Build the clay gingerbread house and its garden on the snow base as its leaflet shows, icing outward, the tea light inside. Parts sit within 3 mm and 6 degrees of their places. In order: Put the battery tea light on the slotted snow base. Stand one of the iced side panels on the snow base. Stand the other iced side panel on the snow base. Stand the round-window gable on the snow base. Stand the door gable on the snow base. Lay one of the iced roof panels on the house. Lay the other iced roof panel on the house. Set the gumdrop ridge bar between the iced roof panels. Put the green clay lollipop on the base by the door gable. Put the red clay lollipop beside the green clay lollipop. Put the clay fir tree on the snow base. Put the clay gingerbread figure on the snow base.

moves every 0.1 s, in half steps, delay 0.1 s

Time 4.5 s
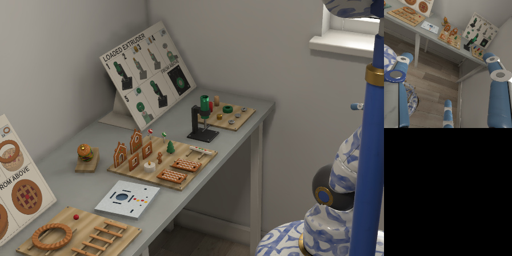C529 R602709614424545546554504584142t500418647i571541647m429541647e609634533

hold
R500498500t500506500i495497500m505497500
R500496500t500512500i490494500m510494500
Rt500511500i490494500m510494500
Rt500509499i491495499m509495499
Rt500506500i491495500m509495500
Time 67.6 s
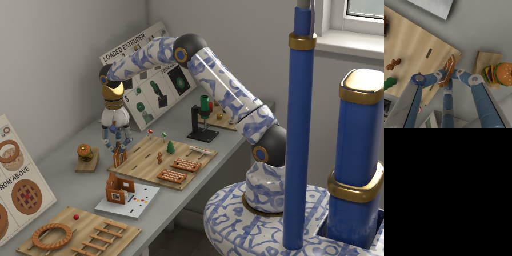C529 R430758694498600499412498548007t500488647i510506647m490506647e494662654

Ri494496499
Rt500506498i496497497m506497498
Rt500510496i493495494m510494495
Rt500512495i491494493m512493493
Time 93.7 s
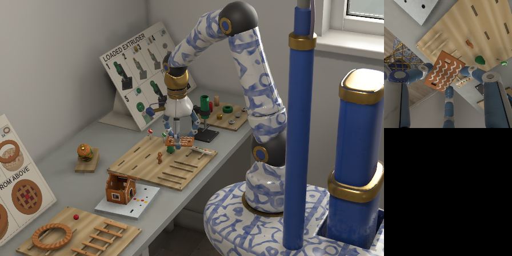C529 R481744681500600504515497599056t500458647i527519645m473519646e525634630

R478500476507462496500
R479500478506462494500
R477500479507464493500
R476500477507464493500
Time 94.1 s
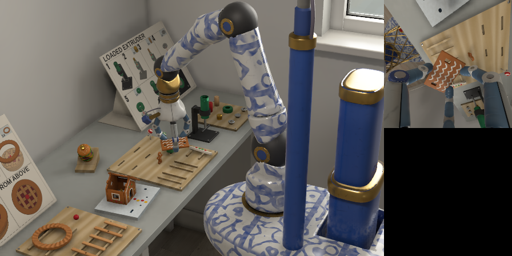C529 R476743676502599510483491598056t500458647i527519645m473519646e524633627

R478500476506464491500
R478500476506464491500
R479498478505462492500
R479498478504464491500
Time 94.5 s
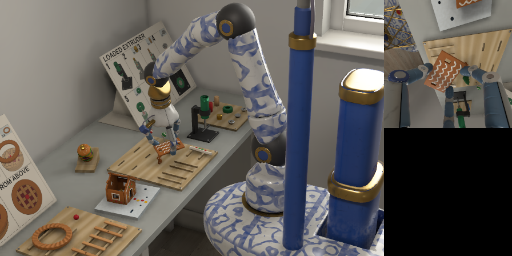C529 R471743671505599516457487589056t500458647i527519645m473519646e523633625

R478500476505464490500
R476500477505464490500
R479500478505464490500
R479500478505464490500
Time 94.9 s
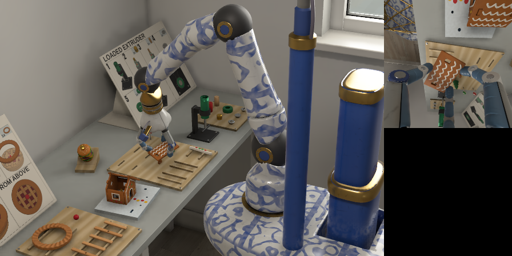C529 R466743666507597522433489573056t500458647i527519645m473519646e521634624

R478500476504464488500
R478500476504464488500
R477500479506466487500
R479500478505466485500
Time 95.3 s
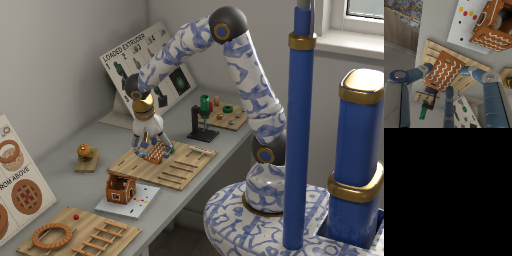C529 R462743661509596527415493552056t500458647i527519645m473519646e518634623

R478500476502464485500e483506504
R478500476503464486500e483506504
R477500479505466485500e481508500
R476500477504466483500
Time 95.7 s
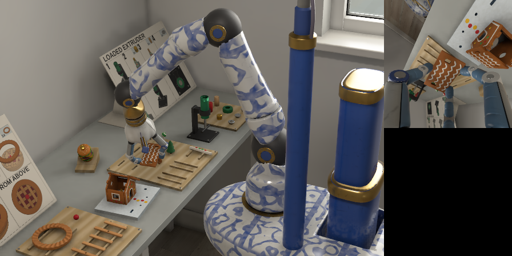C529 R458743657511594532405501531056t500458647i527519645m473519646e514636623

R479500478504466483500
R478500476503466482500
R479498478503466482500
R479500478503466482500
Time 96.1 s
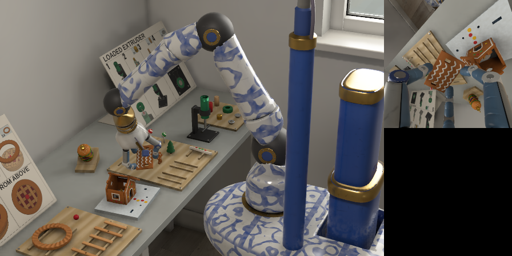C529 R452743651515591539401515503056t500458647i527519645m473519646e509638622

R479500478503468482500
R478500476503468482500
R476500477502468480500
R478500476502468480500
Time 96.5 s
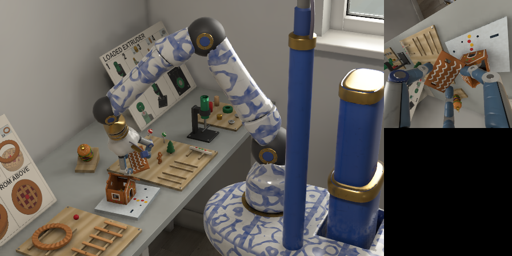C529 R448743647516588544406528479056t500458647i527519645m473519646e504640621

R479502478502468480500
R479500478500468478500
R476500477500468478500
R478500476500470478500
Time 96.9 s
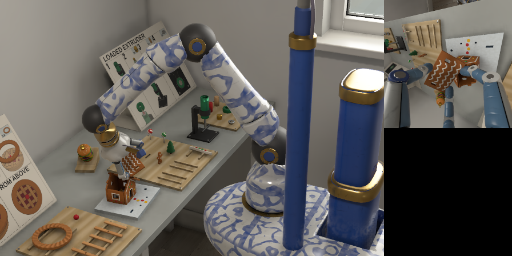C529 R443743642519585549420542458056t500458647i527519645m473519646e499644620

R478500476502470477500
R479500478502470477500
R479506478499470477500
R478512476499470477500
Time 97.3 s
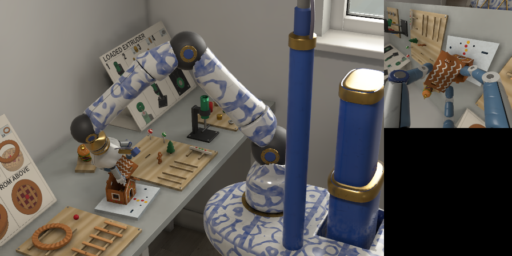C529 R439743638521582554437553444056t500458647i527519645m473519646e493648619

R478528476501470476500
R479542478501472476500
R483550485499476479500
R489550490500482486500
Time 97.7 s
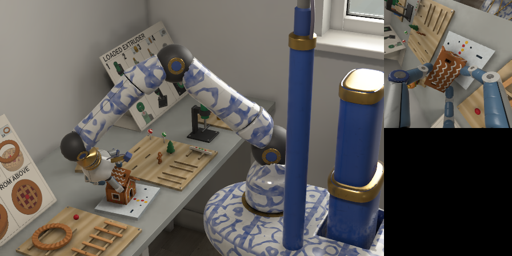C529 R434750632523577559464563431056t500458647i527519645m473519646e484655617

R497538499499490491500
R503526508500494496500i497493498m504493498
R503512508500498500500
R501504502
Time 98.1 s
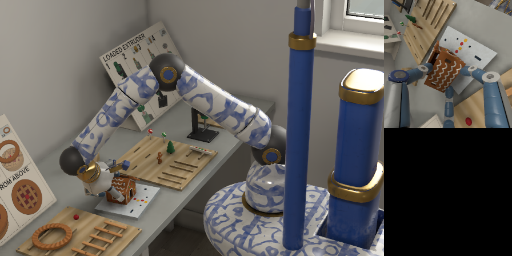C529 R433758633524576560473565429056t500458647i527519645m473519645e479661616

R500500500
hold
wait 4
R502500503
R504502507503500501500
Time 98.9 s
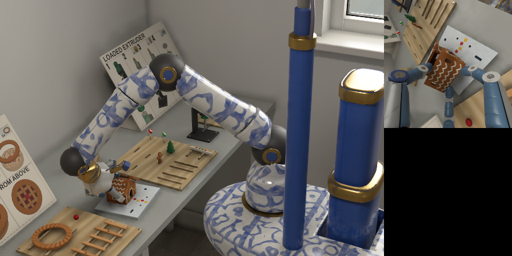C529 R433758633523576560473565429056t500458647i527519645m473519645e479661616

hold
R499502503501500502500
R499502503
R502504503
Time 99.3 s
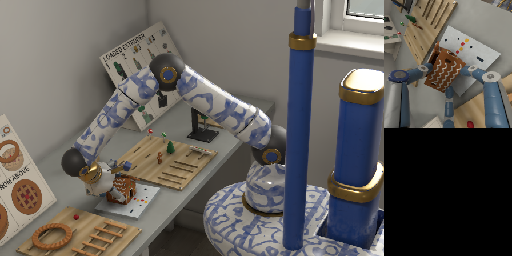C529 R434758634523576561472565430056t500458647i527519645m473519645e479661616

R502504503
hold
R501502502
hold
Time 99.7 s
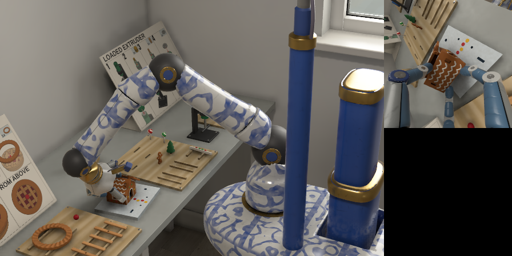C529 R434759634523576561472565430056t500458647i527519645m473519645e479661617

hold
R500500500
Ri497493499m503493499
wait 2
R501502502
R499504503t500509498i497495499m503495499
R499504503t500503500i499498500m501498500
R501502502499500498500t500499500i501500500m499500500
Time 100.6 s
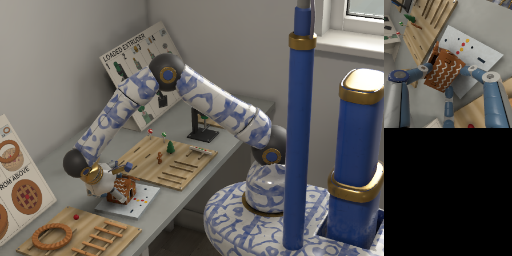C529 R434760635523576561472565430056t500458647i527519645m473519646e479661617

Rt500499500i501501500m499501500
Rt500499500i502501500m498501500
Rt500498500i503501500m497501500
Rt500495500i508503500m493503500
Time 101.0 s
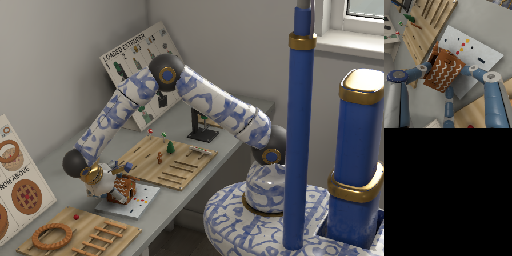C529 R434760635523576561473565429061t500455647i529521645m471520646e479661617

Rt500494500i510504501m490504501
Rt500496500i509503501m491503501
Rt500501500i506501501
Rm497500500
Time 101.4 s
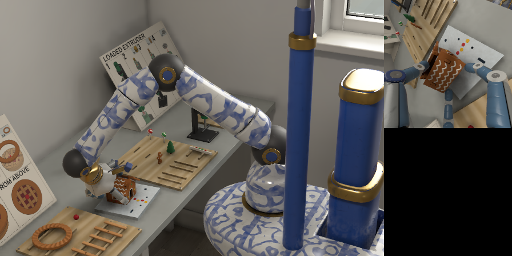C529 R434760635523576561473565429077t500450647i538524646m463524647e479661617

Rm498500500
hold
R499498498
R498492494
R495482489t500503500i498498500m502498500
R498460489498502501500t500509500i493495500m507495500
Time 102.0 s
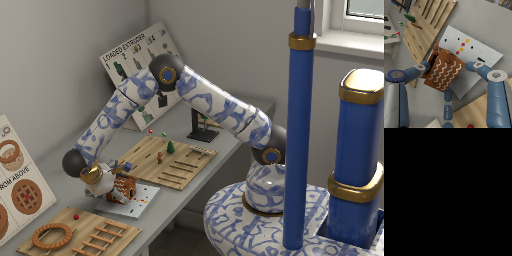C529 R434759634523576561473565429079t500452647i540524647m459524647e479661617

R506442498495502503500t500512500i490494500m510494500
R529436527488502508500t500512500i489494500m511494500
R547444555481504512500t500513500i489494500m511494500
R561464573475506513500t500503499i498499499m502499499
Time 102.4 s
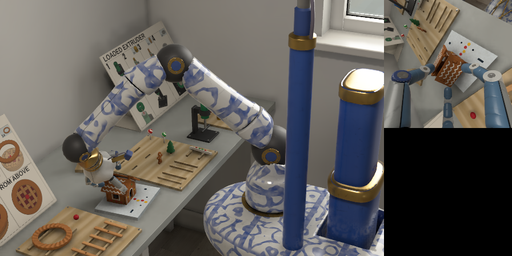C529 R436749635521579558470561427057t500464647i532518647m468518647e486653618

R568484580474506514500t500506498i493496498m506496498
R570496581472506516500t500503500i498499500m502499500
R572498582472506516500i497498501m503498501
R569498582472506516500t500502501i498499501m503499501
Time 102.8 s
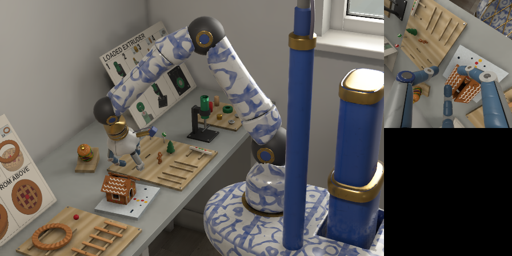C529 R449744651513590541461543418041t500472646i524514646m475514646e506640627

R569498582471508514500t500502499i497498499m503498499
R572498582471508514500t500507498i492495497m508495497
R572498582471506514500t500501500i499499500m501499500
R569498582471506514500t500499501i501501501
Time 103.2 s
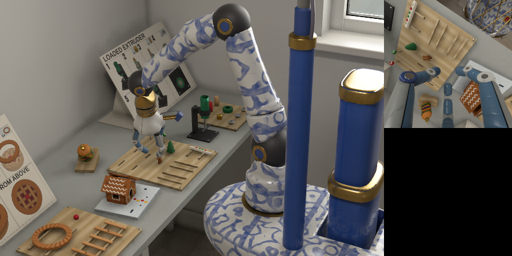C529 R464744669504598521454521414032t500476646i521512646m479512646e522635632

R569500582471506514500
R569502582471506514500e541512557
R569502582473506513500e542520566
R569504582473506513500e539526572
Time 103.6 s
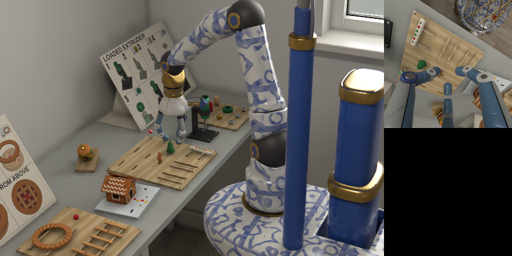C529 R478744686494600500449497414034t500475647i522513646m478512646e531636641

R568510580473506513500e535536577
R562532575474504512500
R553556561478504510500
R535568540486504504500
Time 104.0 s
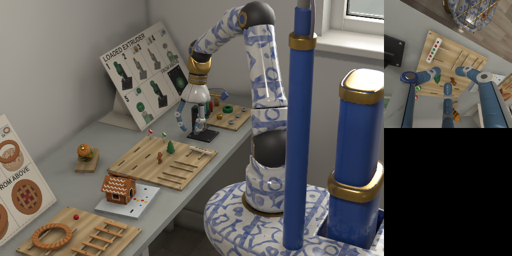C529 R492747703484597481447475419034t500475647i522513646m478512646e539643657

R517566520492502503500
R506550506
R502532499
R500514496
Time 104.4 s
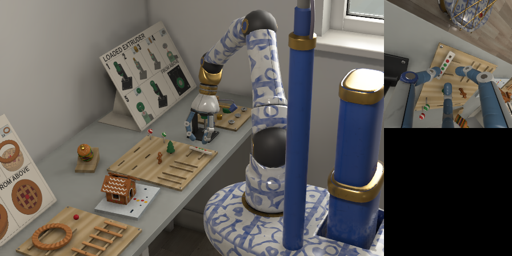C529 R497759709481594473446467422034t500475647i522513646m478512646e542653669

R499504498
hold
hold
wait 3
R500500500498500501500
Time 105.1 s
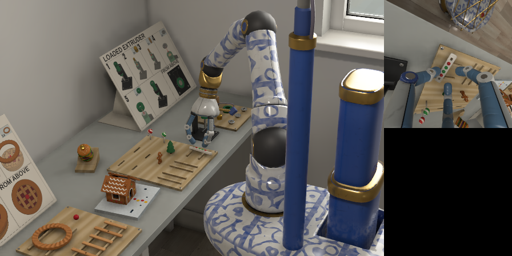C529 R497762708481595474446467422034t500475647i522513646m478512646e541653670

R500502500495500503500
R500506500491500508500
R498508501489500509500
R497512499491500508500
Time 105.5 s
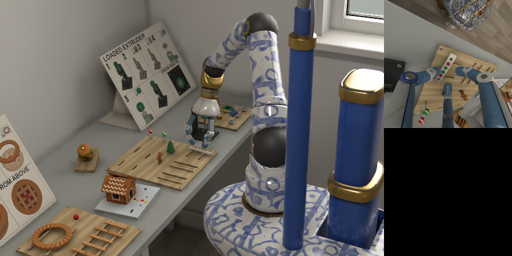C529 R497763708478592469448462424034t500475647i522513646m478512646e543655671

R496516498494498506500
R497518495
R497514495498500501500
R497508495
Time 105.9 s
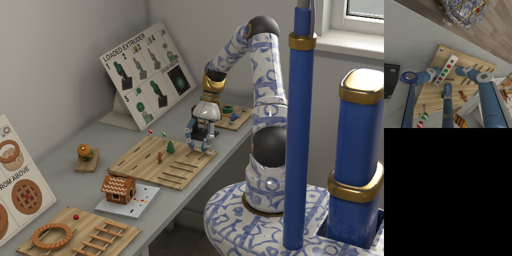C529 R496766708475590465450457425034t500475647i522513646m478512646e544659675

hold
R499502498
Rt500501500i498499500m502499500
Rt500504500i496497500m504498500
Rm504498500
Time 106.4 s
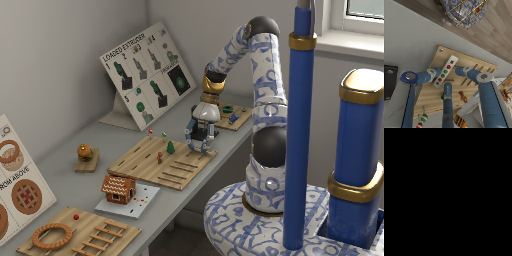C529 R496766707475590465450457425033t500476646i521513647m479512646e544659675

Rt500503501i496497500m504498500
Rt500504500i496498500m504498500
Rt500504500i496498500m504498500
Rt500503499i496498498m504498498
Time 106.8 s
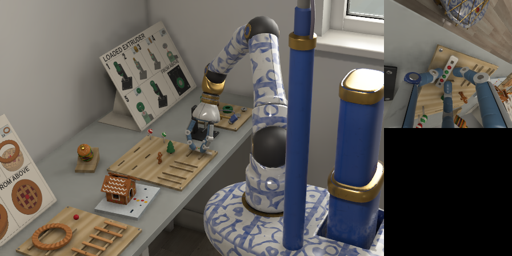C529 R496767707475590465450457425022t500481647i517509647m483510647e544659675

Ri496498498m504497498
Rt500504499i496498498m505497498
Rt500503499i497498499
hold
